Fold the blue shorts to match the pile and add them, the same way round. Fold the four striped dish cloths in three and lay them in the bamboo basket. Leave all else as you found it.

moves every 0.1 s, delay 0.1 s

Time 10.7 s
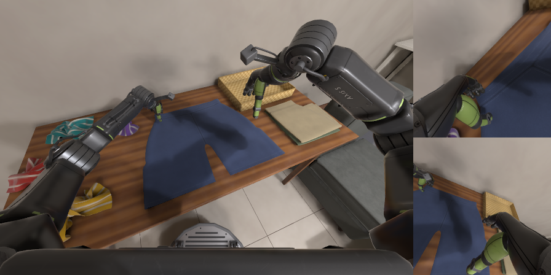C552 R538577345487599494494505600096t515488623i521606624m504606625r487607622l472604602e610561294 L443635392500600500518500402049t515485624i521421626m504421625r488421622l473419609e416587297 E500552

R465509482490495519500e499509499
R462507478487495522500e500511498
R459504475485496525500e499512498
R458500472482497527500e500514497
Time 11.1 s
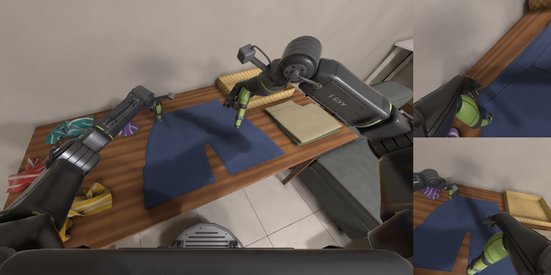C552 R522581336461589476483518597096t515488623i521606624m504606625r487607622l472604602e609564294 L443635392500600500518500402049t515485624i521421626m504421625r488421622l473419609e416587297 E500552

R458494470479498529500e499513497
R459487470476500531500e500514496
R462480472472503533500e500515495
R467474476468505534500e500518494
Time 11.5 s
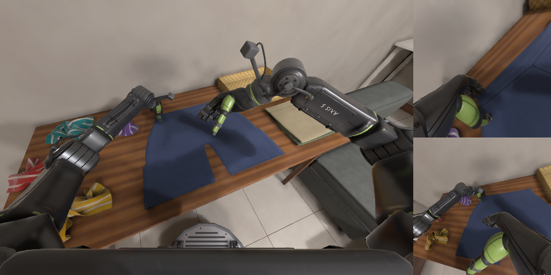C552 R502576323430552452468538587096t515488623i521606624m504606625r487607622l472604602e609570293 L443635392500600500518500402049t515485624i521421626m504421625r488421622l473419609e416587297 E500552

R473468483465507534500e499517494
R480466493461509534500e498517494
R487466504458511533500e499517493
R495470516455513532500e499518492
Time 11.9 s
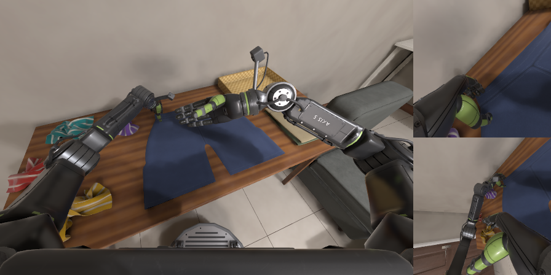C552 R491560317415483451452560564096t515488623i521606624m504606625r487607622l472604602e609576290 L443635392500600500518500402049t515485624i521421626m504421625r488421622l473419609e416587297 E500552

R503476527452515531500e498518492
R510486537448516531500e498518492
R514495544445516530500
R515503546443514528500
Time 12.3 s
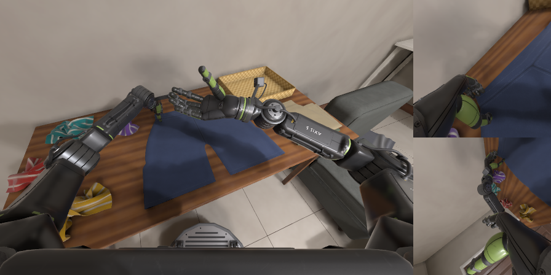C552 R493549333431428504431567528096t515488623i521606624m504606625r487607622l472604602e608583287 L443635392500600500518500402049t515485624i521421626m504421625r488421622l473419609e416586297 E500552

R513508543443511527500
R510514538444509527500e489506505
R505520530445508526500e487505507
R500528521445507523500e487503509
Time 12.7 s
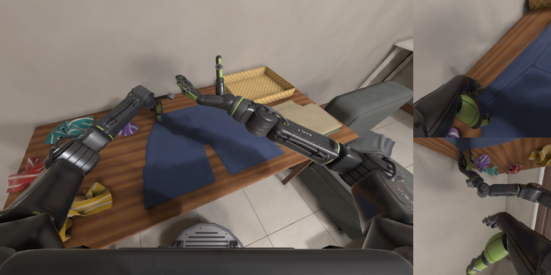C552 R500555354466441573409541492096t515488623i521606624m504606625r487607622l472604602e605587288 L443635392500600500518500402049t515485624i521421626m504421625r488421622l473419609e416587297 E500552

R497533512447506521500e487501510
R494537503448506519500
R492540493449506516500
R491540484451505513500e489499508
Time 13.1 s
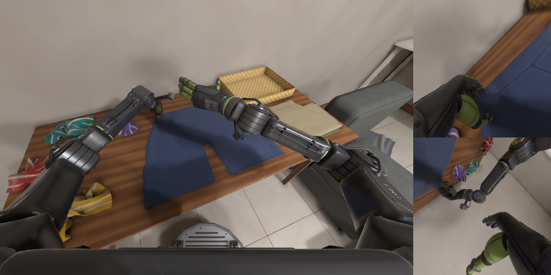C552 R499572359484505599401500484096t515488623i521606624m504606625r487607622l472604602e599588291 L443635392500600500518500402049t515485624i521421626m504421625r488421622l473419609e416587297 E500552

R490538476454505510500e490498508
R490535470457506507500e489498508
R492532465459506504500e489498507
R493526462462505502500e490498506
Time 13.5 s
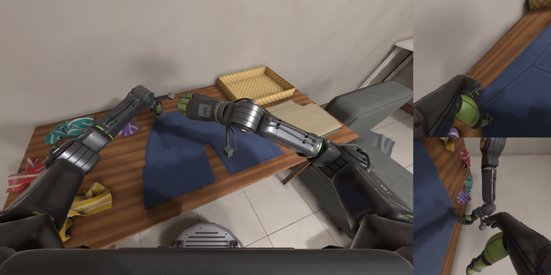C552 R494591348486564576402480499096t515488623i521606624m504606625r487607622l472604602e594588295 L443635392500600500518500402049t515485624i521421626m504421625r488421622l473419609e416587297 E500552

R495521461465504500500e491498506
R497517462469503498500e492499506
R499513464473503497500e493499505
R501510466476503496500
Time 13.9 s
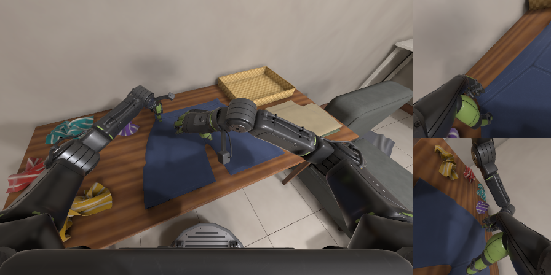C552 R493602330490593536402484515096t515488623i521606624m504606625r487607622l472604602e591588297 L443635392500600500518500402049t515485624i521421626m504421625r488421622l473419609e417586297 E500552

R502507469479502496500
R502504474483502496500
R503502479487501496500
R503501483490501497500
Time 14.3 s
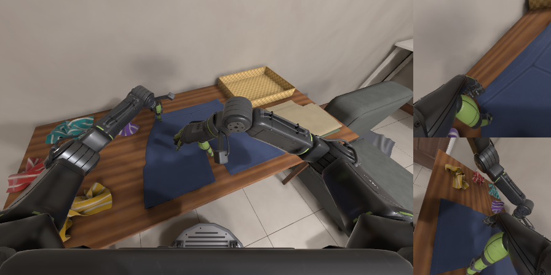C552 R494606317497600509402495521096t515488623i521606624m504606625r487607622l472604602e588588298 L443635392500600500518500402049t515485624i521421626m504421625r488421622l473419609e416587297 E500552

R502500488493501498500
R501500493
R501499498499500499500
R501499499
